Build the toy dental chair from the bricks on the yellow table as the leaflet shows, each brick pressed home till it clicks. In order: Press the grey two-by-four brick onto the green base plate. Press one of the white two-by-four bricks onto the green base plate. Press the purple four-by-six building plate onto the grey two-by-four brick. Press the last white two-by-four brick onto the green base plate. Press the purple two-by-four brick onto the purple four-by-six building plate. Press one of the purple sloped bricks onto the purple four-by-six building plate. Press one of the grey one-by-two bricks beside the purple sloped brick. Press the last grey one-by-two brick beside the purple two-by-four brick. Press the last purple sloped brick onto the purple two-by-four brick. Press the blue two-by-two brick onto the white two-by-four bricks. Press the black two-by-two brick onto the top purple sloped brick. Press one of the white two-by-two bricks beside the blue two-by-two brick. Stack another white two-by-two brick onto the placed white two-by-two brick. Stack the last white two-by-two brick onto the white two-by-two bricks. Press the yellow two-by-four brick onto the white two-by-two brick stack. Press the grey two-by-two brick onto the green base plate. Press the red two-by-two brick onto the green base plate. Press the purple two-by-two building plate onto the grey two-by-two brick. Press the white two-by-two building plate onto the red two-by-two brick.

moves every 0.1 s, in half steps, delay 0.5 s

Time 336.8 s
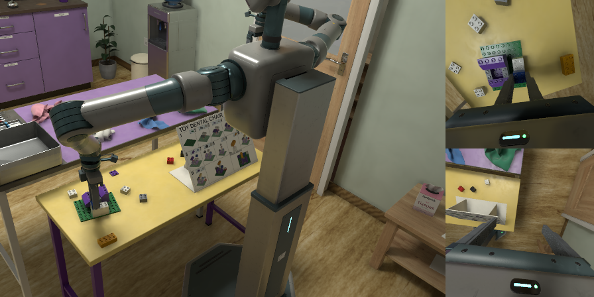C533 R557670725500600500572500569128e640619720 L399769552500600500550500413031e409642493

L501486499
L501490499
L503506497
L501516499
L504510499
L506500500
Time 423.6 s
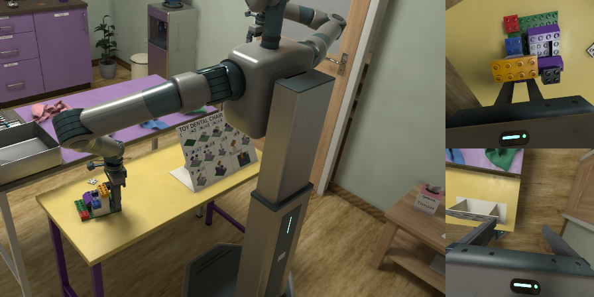C533 R557670725500600500572500569128e640619720 L417777563500600500450500587031e408652500

hold
L501500499
hold
hold
L501500499500500500510
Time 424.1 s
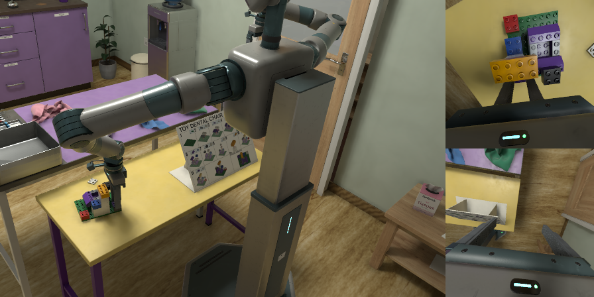C533 R557670725500600500572500569128e640619720 L417777563500600500450500587031e408652500

L501500499500500500509
hold
L500500500
L500498500
L500486500
L501470499
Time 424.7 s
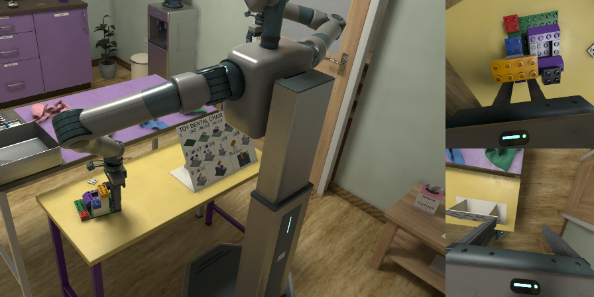C533 R557670725500600500572500569128e640619720 L417777563500600500450500587040e408652500

L501440499
L500414500e504456472
L492390509500506500500
L482380522500512500500
L468386536500522500500
L456404550500530500512
L444436563499538499500
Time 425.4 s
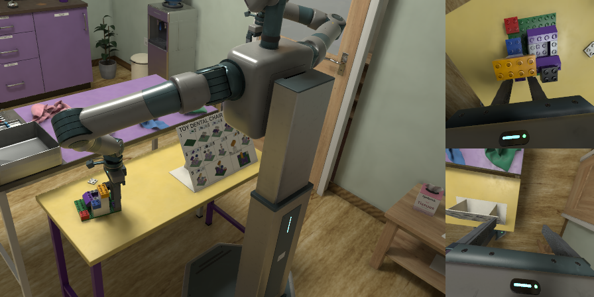C533 R557670725500600500572500569128e640619720 L417772563500600500450500587040e408650498

L435472574499544499500
L430510581500546500500e464510586
L429538582500546500500e463518600
L430562581501546501500e468530603
L432576577501546501500e474540606
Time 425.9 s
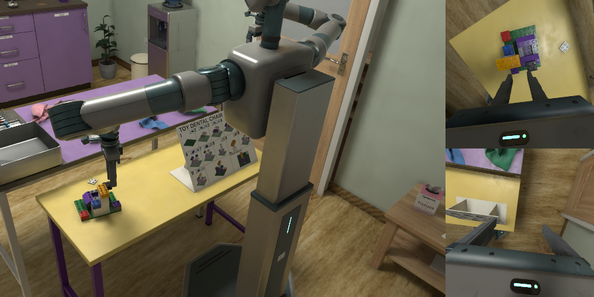C533 R557669724500600500572500569128e640619720 L412750568500600500459500591052e409641493

L435588574501544501500e481546605
L436592573501542501500e486552611
L442588567501538501500e494552602
L448578559501534501500e499548595
L461558543501526504500e503542570
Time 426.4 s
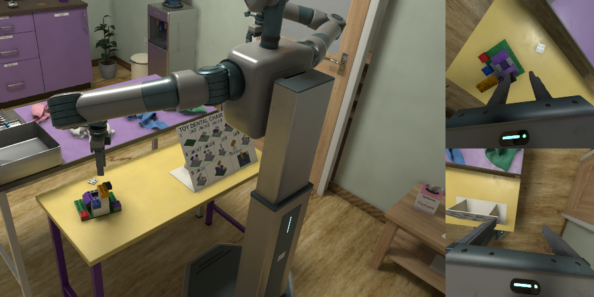C533 R557670725500600500572500569128e640619720 L398752585501600500491500600052e402643510

L473540530501518504500e504530550
L486522515
L494508505501504501500
hold
hold
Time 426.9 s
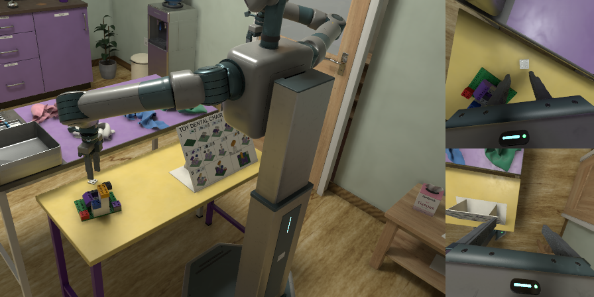C533 R557670725500600500572500569128e640619720 L385770600502600500521500598052e399653532

hold
L503516500
L504532502
L504542502
L503538497
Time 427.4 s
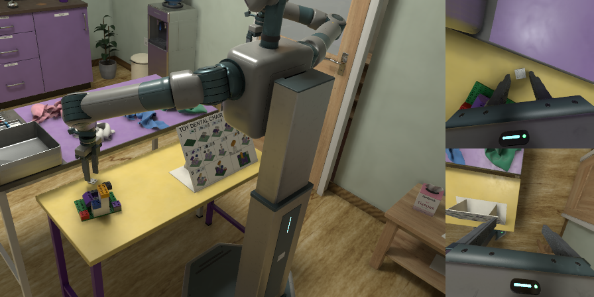C533 R557670724500600500572500569128e640619720 L381775604500600500529500596052e400657538

L500524497
hold
L501502499
hold
hold
hold
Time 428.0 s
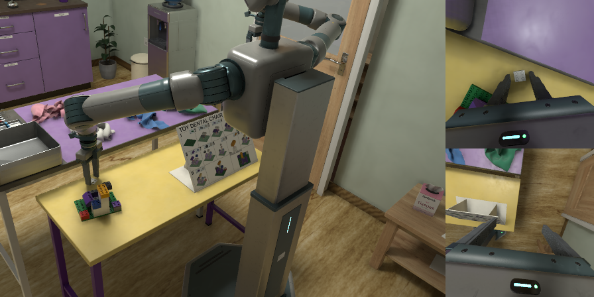C533 R557670725500600500572500569128e640619720 L382781604500600500529500596052e401661540

L501498499500500500460
L501498499500500500460
L501498499500500500460
L501498499500500500490
L500496497500500500490
L500484497500498500490
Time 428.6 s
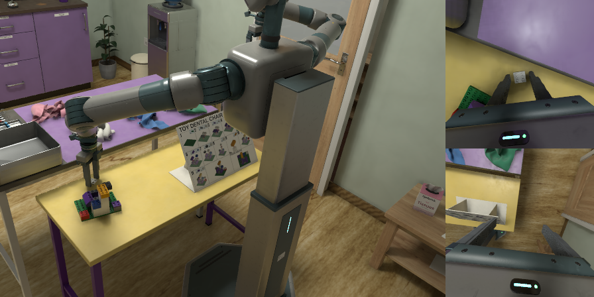C533 R557670725500600500572500569128e640619720 L382783604500600500529500596052e401662541

L502470490500496500500
L505448469500486500500
L509432441500476500500
L511418413500466500500e496440399
L516414395501460499500e503438385
L520420384500454497500e511438380
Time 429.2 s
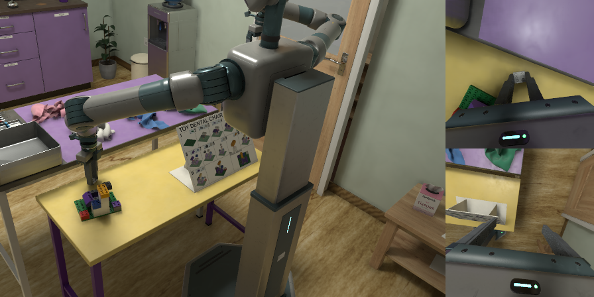C533 R557670725500600500572500569128e640619720 L382782604500600500528500596031e401661540

L521426379500452497500e521446379
L520436378499450499500e531454379
L519444376499450499500
L520456375499450499500
L520474378499452499500
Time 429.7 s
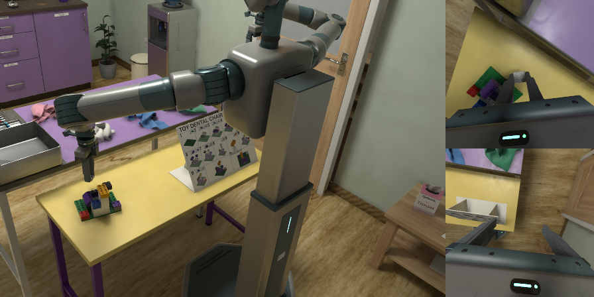C533 R557670724500600500572500569128e640619720 L383767589499600501508500600031e400651524

L518510388500456500500
L516548403500460500500
L510582430500472500500
L507598456500482500500
L504588478
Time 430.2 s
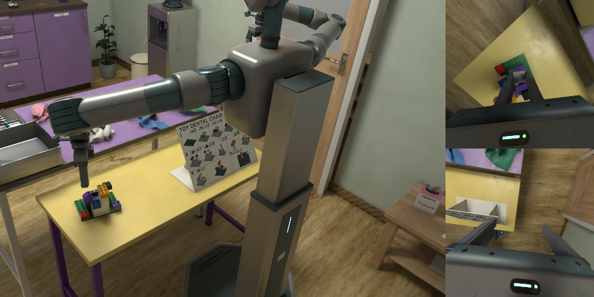C533 R557670724500600500572500569128e640619720 L387755564500600500472500596031e407641497

L505566490
L502534496
L501514499
hold
hold
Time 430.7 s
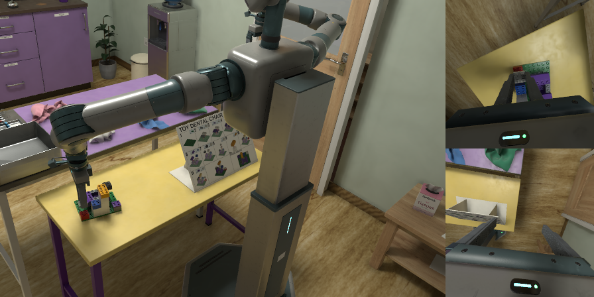C533 R557669724500600500572500569128e640619720 L389768547501600500451500587031e412642488

hold
hold
hold
L503498500
hold
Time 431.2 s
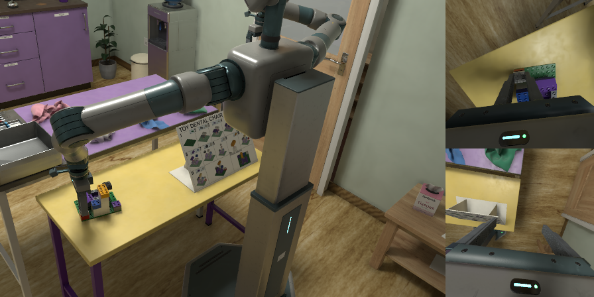C533 R557669724500600500572500569128e640619720 L389774547500600500450500587031e411646491

hold
L501498501
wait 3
L501508499
L501514499e494506514
L502510496e495502510
L499498496e495496507
L502498496e499496501
L504500499
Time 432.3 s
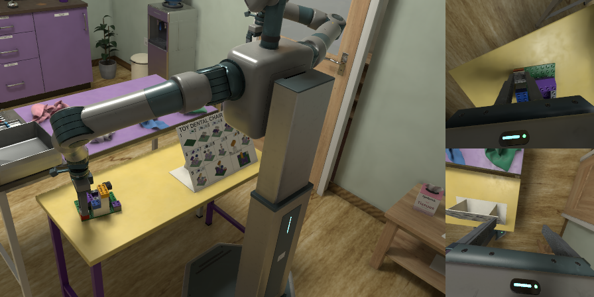C533 R557670724500600500572500569128e640619720 L389774547500600500450500587031e410646491

L504500504
L502498506
L499498501
L498500494
L502498493
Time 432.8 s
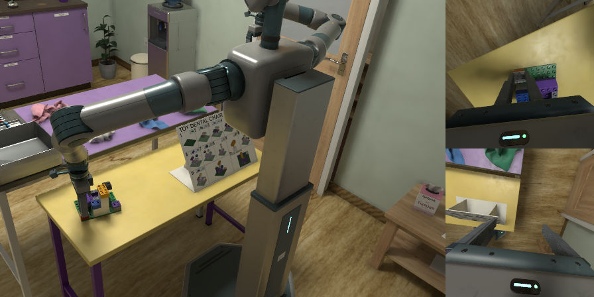C533 R557670724500600500572500569128e640619720 L389776547500600500450500587031e410646492

L509498498
L505498503
L500500506
L497506503
L499512499
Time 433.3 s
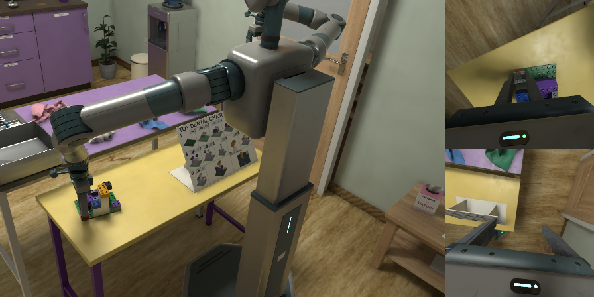C533 R557670725500600500572500569128e640619720 L389776547500600500450500587031e410646493

L500516497
L500520497
hold
hold
L500508497
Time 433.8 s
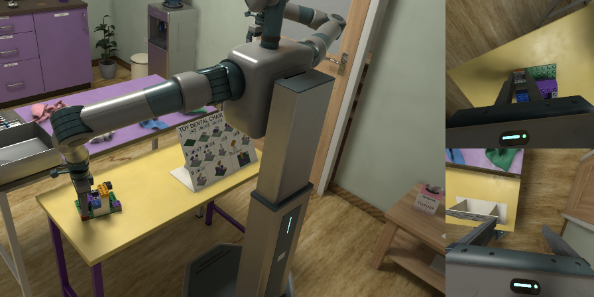C533 R557669724500600500572500569128e640619720 L390776547500600500450500587031e410646493

L502502496
L502500496
hold
hold
hold
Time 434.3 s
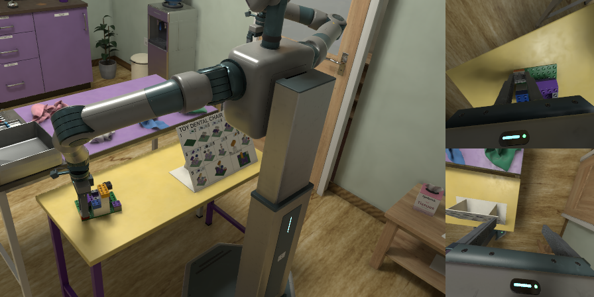C533 R557670725500600500572500569128e640619720 L390777547500600500450500587031e409646493

hold
L501500499
L501500499500500500510
L501500499500500500509
hold
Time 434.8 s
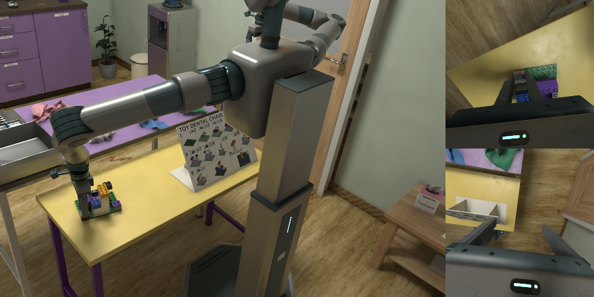C533 R557670725500600500572500569128e640619720 L390777547500600500450500587031e410646493

hold
L500492500
L500480500
L503458503
L508430506
L516406515
L527390530
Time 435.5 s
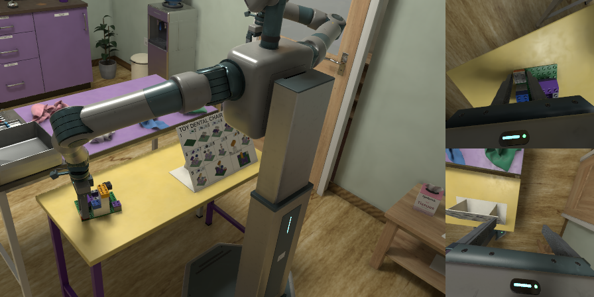C533 R557669724500600500572500569128e640619720 L390777547500600500450500587040e410646493

L536384540500500500530
L542382548
L542386548
L540392545
L533410537
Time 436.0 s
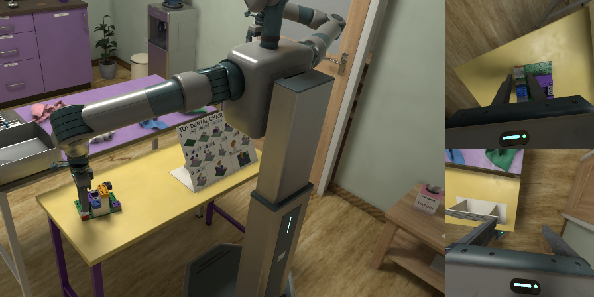C533 R557669724500600500572500569128e640619720 L390767548500600500450500587040e412642488

L525434528
L517460517
L509478508
hold
hold
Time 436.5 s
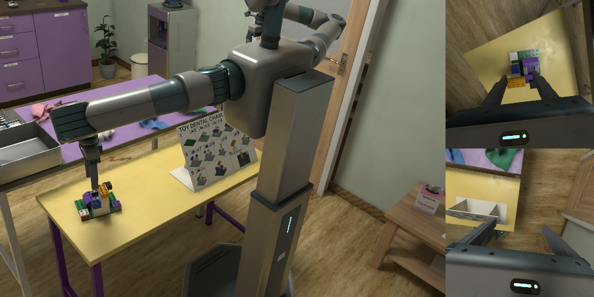C533 R557670724500600500572500569128e640619720 L398743557500600500450499587070e414636483

hold
hold
hold
hold
hold
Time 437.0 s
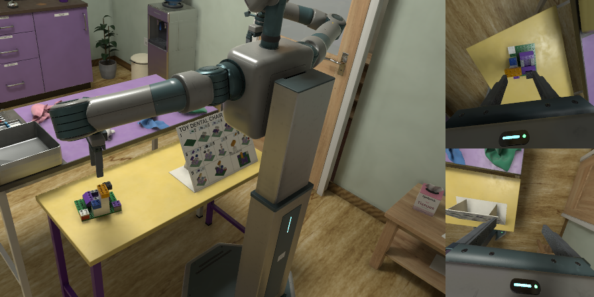C533 R557670724500600500572500569128e640619720 L402734561500600500450500587070e414635483

hold
hold
hold
hold
hold
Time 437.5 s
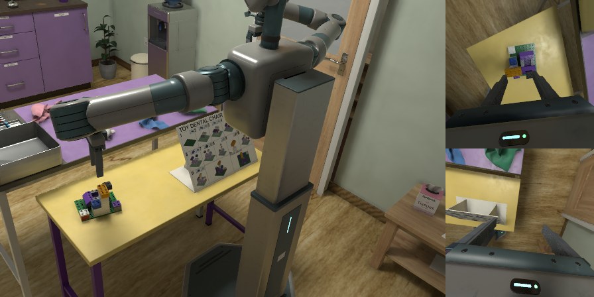C533 R557670724500600500572500569128e640619720 L402734561500600500450500587070e414635483

hold
hold
hold
hold
hold
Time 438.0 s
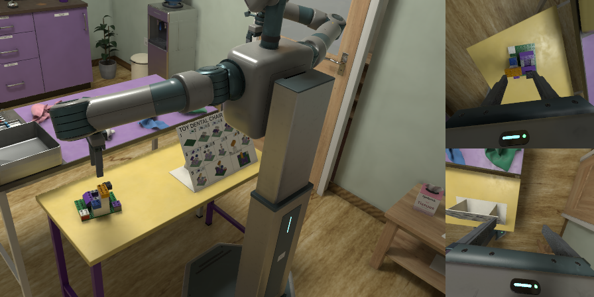C533 R557670724500600500572500569128e640619720 L402734561500600500450500587070e414635483

done
